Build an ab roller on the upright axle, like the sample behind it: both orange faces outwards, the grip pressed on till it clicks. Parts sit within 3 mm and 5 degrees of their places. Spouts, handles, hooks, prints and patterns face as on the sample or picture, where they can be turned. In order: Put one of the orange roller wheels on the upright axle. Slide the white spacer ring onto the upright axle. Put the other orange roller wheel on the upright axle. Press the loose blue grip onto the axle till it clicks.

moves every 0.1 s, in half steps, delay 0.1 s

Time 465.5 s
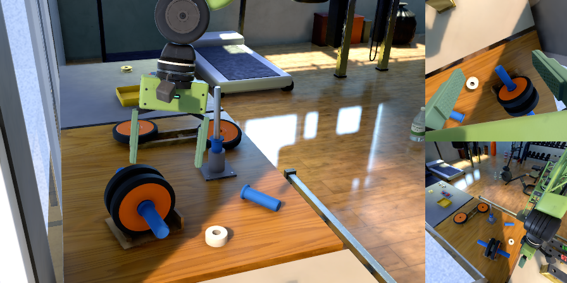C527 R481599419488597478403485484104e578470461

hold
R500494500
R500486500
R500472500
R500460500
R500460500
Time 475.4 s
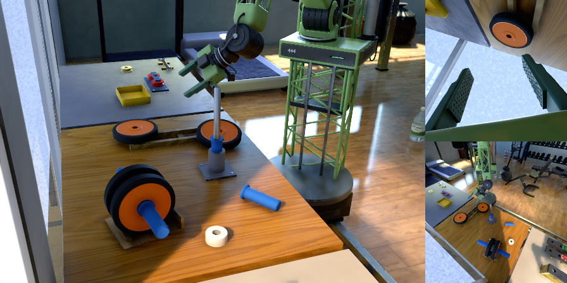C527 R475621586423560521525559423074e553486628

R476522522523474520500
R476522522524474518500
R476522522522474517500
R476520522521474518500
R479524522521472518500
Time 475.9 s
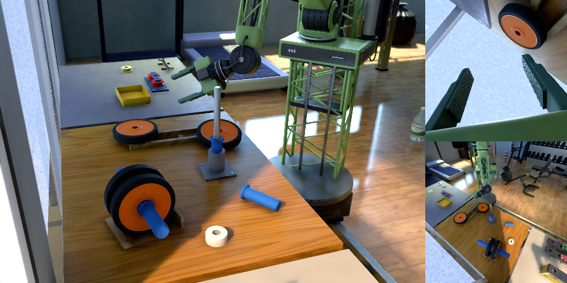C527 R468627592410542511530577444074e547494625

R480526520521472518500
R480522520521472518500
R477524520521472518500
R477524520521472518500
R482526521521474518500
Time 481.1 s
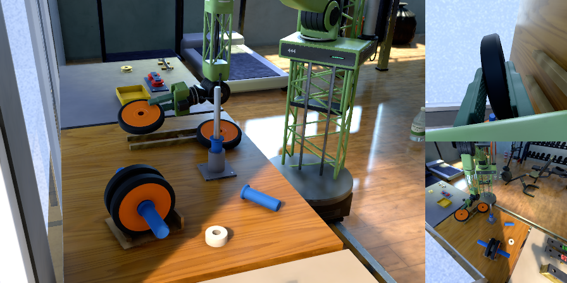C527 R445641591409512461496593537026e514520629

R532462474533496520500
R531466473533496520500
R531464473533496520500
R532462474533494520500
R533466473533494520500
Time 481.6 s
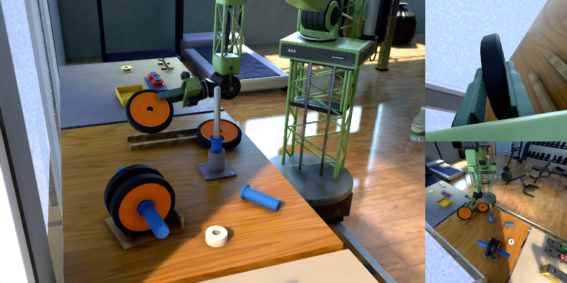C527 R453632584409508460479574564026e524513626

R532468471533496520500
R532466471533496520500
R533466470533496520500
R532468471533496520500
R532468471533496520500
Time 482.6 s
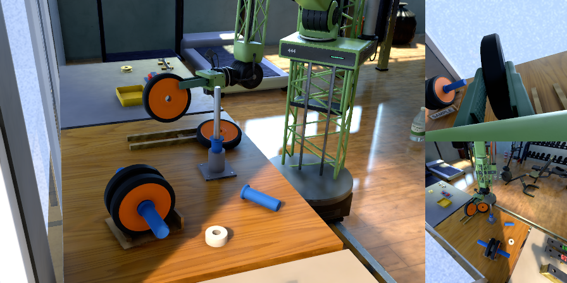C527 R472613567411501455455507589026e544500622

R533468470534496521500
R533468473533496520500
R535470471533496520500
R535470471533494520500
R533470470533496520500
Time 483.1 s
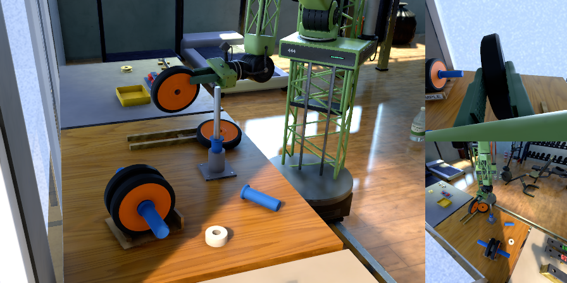C527 R481605559412500452454470584026e553494622

R532472471532496521500
R536474469532496521500
R533474473532496521500
R535474471533496523500
R535476471534494521500
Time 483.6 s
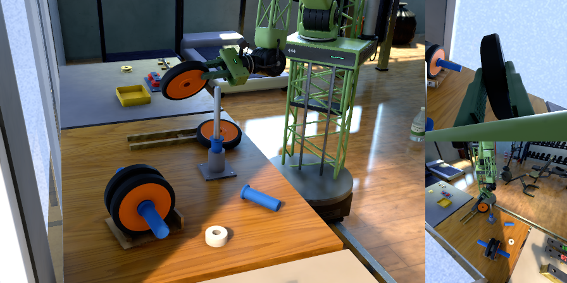C527 R490597552414498448460438568026e561490621

R535478471533494520500
R535480471532496521500
R536484469533496523500
R534486468533496523500
R536488469530494523500
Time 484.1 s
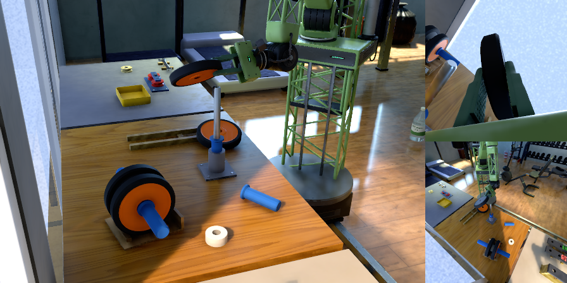C527 R499592544417498444473414543026e568487621

R537494468532494521500
R536500469532496521500
R536504469532496521500
R535514467530494520500
R532516471527494518500
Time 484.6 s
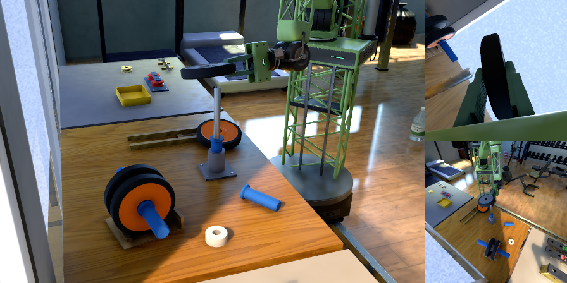C527 R509592535420499440491401514026e575488618

R523516480522496514500
R516516485516498509500
R509520492
R504522498
R499514502502500501500
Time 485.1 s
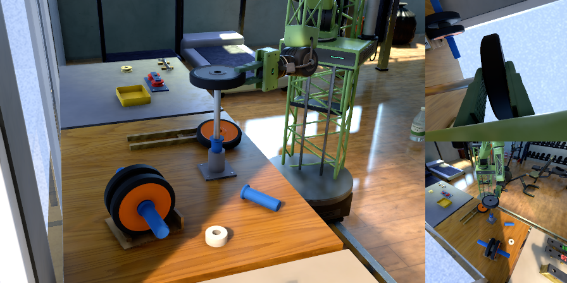C527 R514597531422501438499400500026e577492615

hold
hold
R500500500
hold
R500502500
R498506499
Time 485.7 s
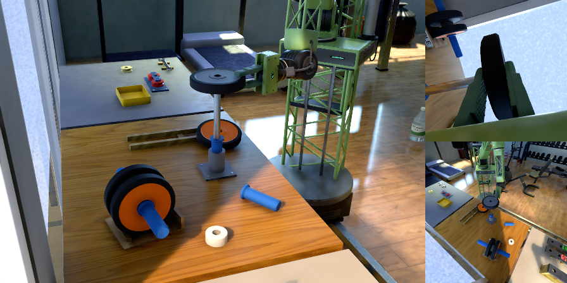C527 R514599531422501438500400499026e576492614

R500508497
R498508499
R500508500
R500510500
R500510500
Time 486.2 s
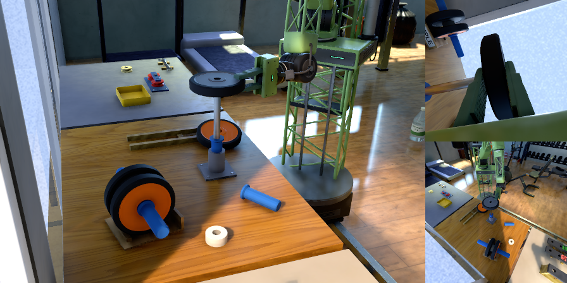C527 R514601531422501438499400499026e576493613

R500508500
hold
hold
hold
R500510500
R500524500
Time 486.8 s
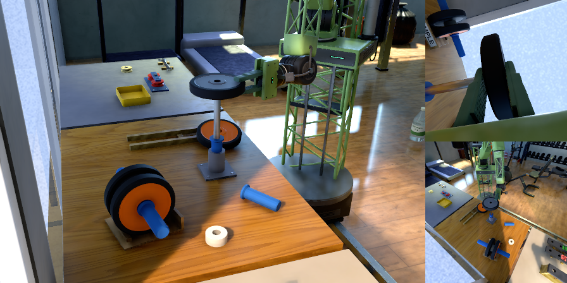C527 R514602530422501438500400499026e576495612

R500546500
R500562500
R500574500
R500578500
R500578500
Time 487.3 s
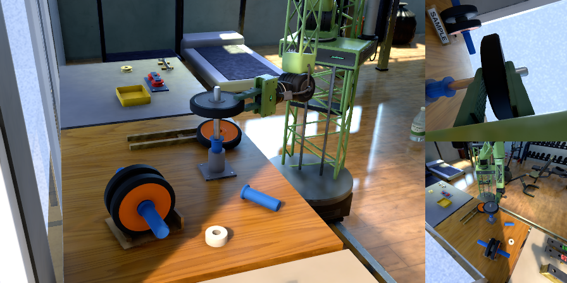C527 R514618531422501438500400499026e574505606

R500578500
R500570500
R500558500
R500540500
R500522500
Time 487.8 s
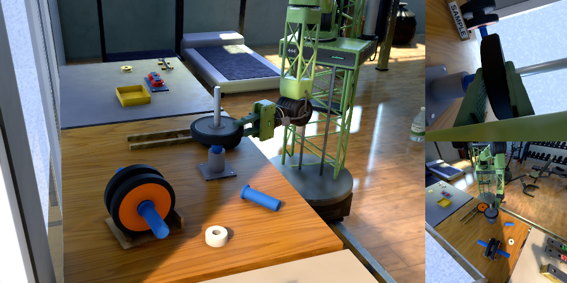C527 R514636530422501438500400499026e571522598

R500508500
hold
hold
R500500500500500500511
hold
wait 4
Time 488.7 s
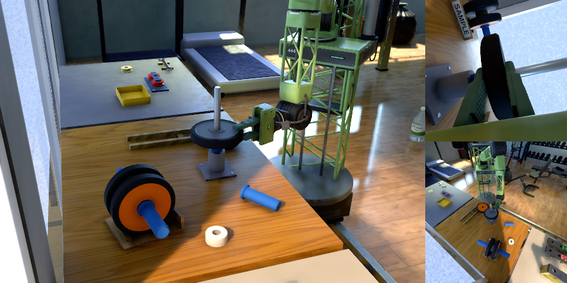C527 R514638530422501438500400499026e571525596

hold
hold
hold
hold
hold
hold
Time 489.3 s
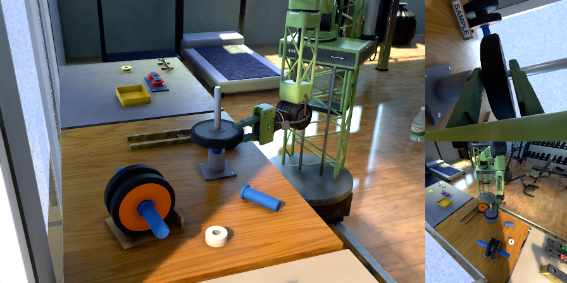C527 R514638530422501438500400499037e571525596

hold
R508500509
R520500517
R537500528
R546500535
R542498524498500496500
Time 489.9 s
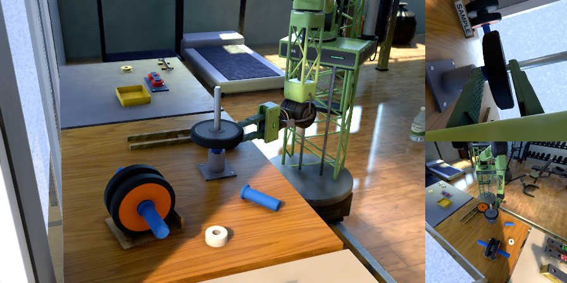C527 R521638536422501438500400499037e576524596

R531498506495502494500
R519498482491504488500
R516498459487502480500
R507496440483504472500
R503496430481504468500
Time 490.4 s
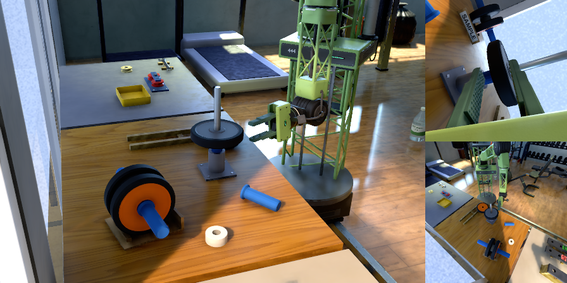C527 R526637531421505439488401507037e581522595

R498498423480504467500
R492500424480506467534
R487504425481506466500
R483508427481506466500
R479512429481506466500
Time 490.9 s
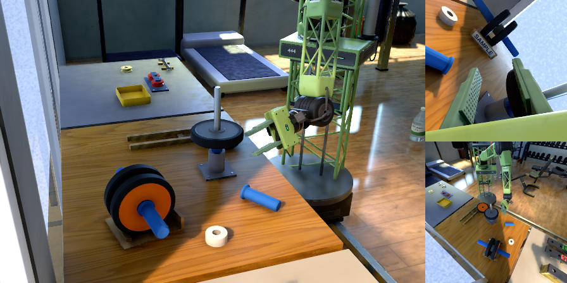C527 R523638509421520442457414528060e583521595

R479516429481506466500
R477518430481506466500
R475520431483508467500
R473522429483508467500
R473522429480508467500
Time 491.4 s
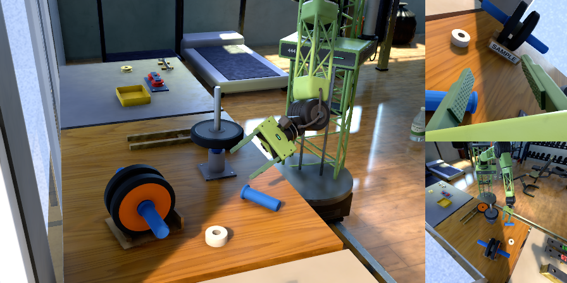C527 R518642491425533443438435544071e581526594

R473522429480508467500
R474522428483508467500
R475522431483508467500
R475522431481508466500
R475522431481506466500
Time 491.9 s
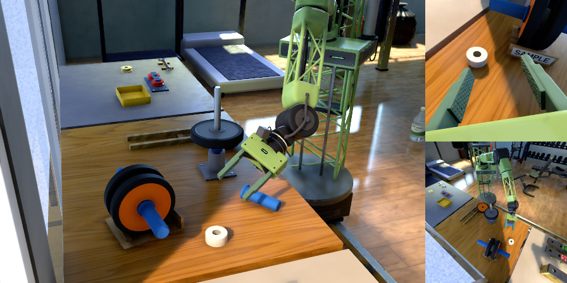C527 R510649470433546442426469560071e574541590

R475522431481506468500
R476522439482506471500
R481516448484506475500
R485510464488504483500
R491508478493502490500
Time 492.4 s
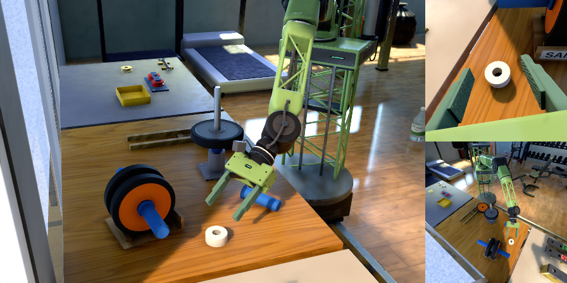C527 R505652456442553438425496567071e569553587

R494506491496500495500
hold
hold
R500500500
R500500500
R498508499
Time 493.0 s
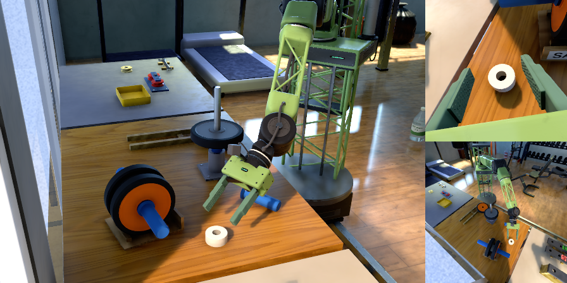C527 R504653454443553437426500567071e568557587

R495520496
R492534494
R492546491
R493544490
R493538492
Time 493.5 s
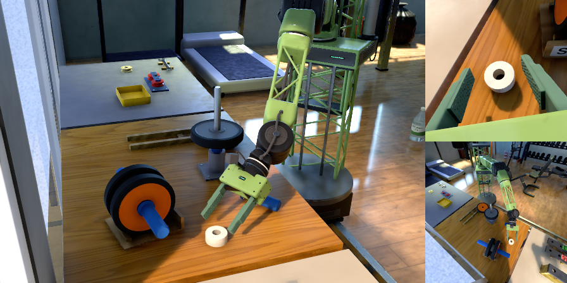C527 R503661453443553437426500567071e566567586

R495526494
R496520495
hold
R500502500
R500498500500500500460
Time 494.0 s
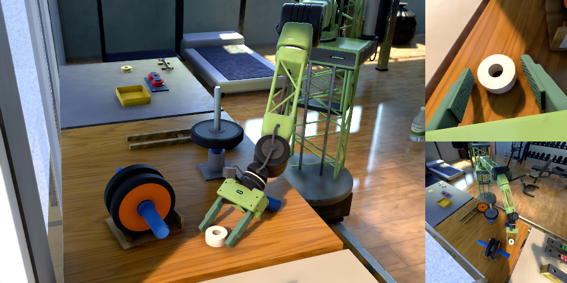C527 R502667451443553437426500567071e566572585

R500500500500500500460
R500500500500500500460
R500500500500500500460
R500500500500500500460
R500500500500500500490
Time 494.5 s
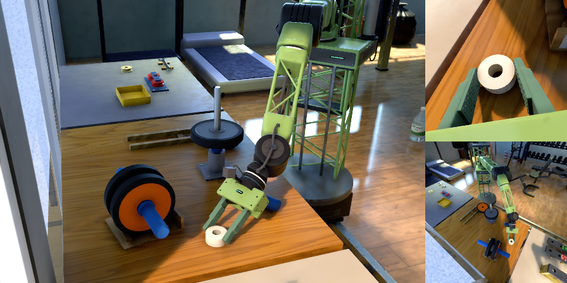C527 R502667451443553437426500567049e566572585

R500500500500500500490
R500500500500500500490
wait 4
R500490503
R502478507
R504460518
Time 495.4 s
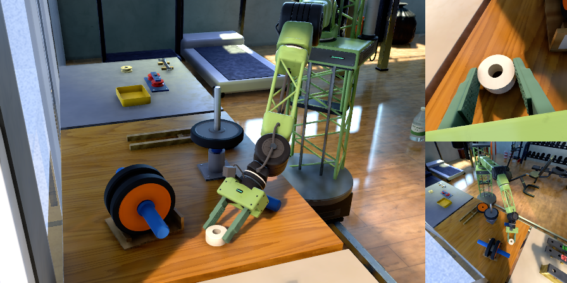C527 R502666452443553437426500567049e566571585

R503446532503502500500
R501430551503506500500
R500424563503506500500
R498422569503506500500
R497422570503506500500
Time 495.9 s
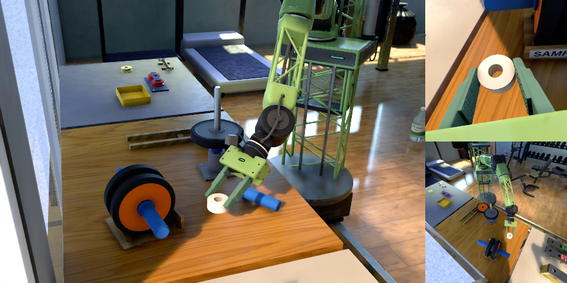C527 R502647465441554439428499569049e567542591

R499422572503506500500
R499424572503506500500
R497424570502506501500
R497424570500506500500
R497424573500506500500
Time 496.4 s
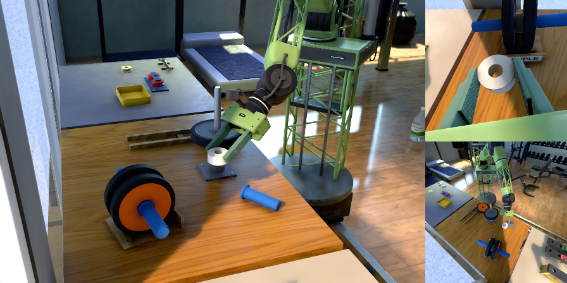C527 R502628482438554442431498572049e568520600

R496424575
R499426574499504502500
R499428574499504502500
R499428574499506502500
R498430579
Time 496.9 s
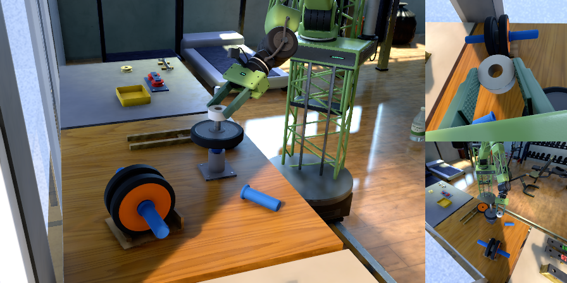C527 R502606504435552444434499575049e570491617

R498438582498504499500
R496446585498506499500
R497466580
R499486574500504500500
R498508559501504498500
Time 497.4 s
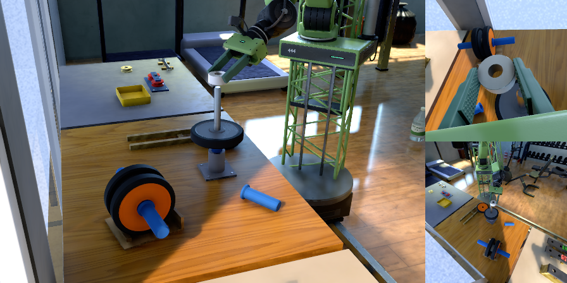C527 R502594524434552446436500577049e571476630

R499520542501504498500
R499526522
R500524507
R500516500
hold
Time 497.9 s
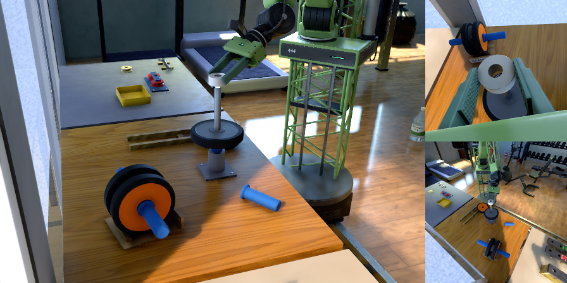C527 R501599532433552447438500579049e570474632

R500498500
hold
hold
R500504500
R500508500
R500510500
